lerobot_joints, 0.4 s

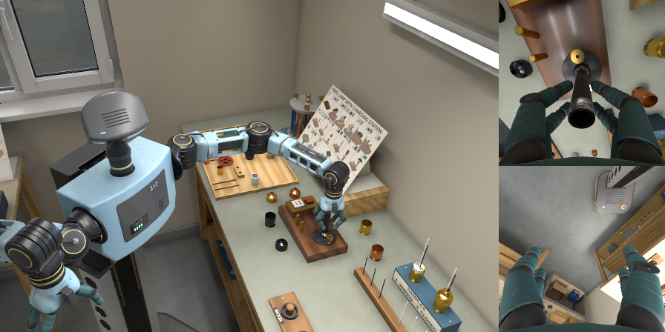R joints 37 134 -9 116 -42 102 103, 271 -389 425, 0 0 -100, 0 100 0, 112, tips 19 -66 131, 19 66 131, -19 66 131, -19 -66 131. L joints 84 61 -89 70 -91 85 44, 532 441 127, 0 0 -100, 82 57 0, 24, tips 19 20 131, 19 -20 131, -19 -21 131, -19 20 131. Torso joints 766. Base. Camera 835 -630 1175, -41 69 -59, 86 51 0
{"right_j1.pos": 37.1, "right_j2.pos": 134.1, "right_j3.pos": -8.9, "right_j4.pos": 116.0, "right_j5.pos": -42.4, "right_j6.pos": 102.2, "right_j7.pos": 102.8, "right_grip.pos": 100, "right_thumb_x.pos": 18.6, "right_thumb_y.pos": -65.9, "right_thumb_z.pos": 131.2, "right_index_x.pos": 18.6, "right_index_y.pos": 65.7, "right_index_z.pos": 131.2, "right_middle_x.pos": -18.6, "right_middle_y.pos": 65.7, "right_middle_z.pos": 131.2, "right_ring_x.pos": -18.6, "right_ring_y.pos": -65.7, "right_ring_z.pos": 131.2, "left_j1.pos": 83.7, "left_j2.pos": 60.9, "left_j3.pos": -89.0, "left_j4.pos": 70.0, "left_j5.pos": -91.2, "left_j6.pos": 84.7, "left_j7.pos": 43.8, "left_grip.pos": 22, "left_thumb_x.pos": 18.8, "left_thumb_y.pos": 20.3, "left_thumb_z.pos": 131.1, "left_index_x.pos": 18.6, "left_index_y.pos": -20.0, "left_index_z.pos": 131.1, "left_middle_x.pos": -18.6, "left_middle_y.pos": -20.6, "left_middle_z.pos": 130.9, "left_ring_x.pos": -18.6, "left_ring_y.pos": 20.2, "left_ring_z.pos": 131.1, "t1.pos": 765.6, "forward.pos": 0.0, "left.pos": 0.0, "turn_left.pos": 0.0}

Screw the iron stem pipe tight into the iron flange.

{"right_j1.pos": 37.1, "right_j2.pos": 134.1, "right_j3.pos": -9.0, "right_j4.pos": 116.1, "right_j5.pos": -42.4, "right_j6.pos": 102.2, "right_j7.pos": 102.9, "right_grip.pos": 100, "right_thumb_x.pos": 18.6, "right_thumb_y.pos": -65.8, "right_thumb_z.pos": 131.2, "right_index_x.pos": 18.6, "right_index_y.pos": 65.7, "right_index_z.pos": 131.2, "right_middle_x.pos": -18.6, "right_middle_y.pos": 65.7, "right_middle_z.pos": 131.2, "right_ring_x.pos": -18.6, "right_ring_y.pos": -65.7, "right_ring_z.pos": 131.2, "left_j1.pos": 84.2, "left_j2.pos": 59.3, "left_j3.pos": -89.6, "left_j4.pos": 64.3, "left_j5.pos": -90.6, "left_j6.pos": 84.4, "left_j7.pos": 100.5, "left_grip.pos": 21, "left_thumb_x.pos": 18.8, "left_thumb_y.pos": 20.0, "left_thumb_z.pos": 130.9, "left_index_x.pos": 18.6, "left_index_y.pos": -19.8, "left_index_z.pos": 130.8, "left_middle_x.pos": -18.6, "left_middle_y.pos": -20.7, "left_middle_z.pos": 130.8, "left_ring_x.pos": -18.6, "left_ring_y.pos": 19.9, "left_ring_z.pos": 130.8, "t1.pos": 766.1, "forward.pos": 0.0, "left.pos": 0.0, "turn_left.pos": 0.0}
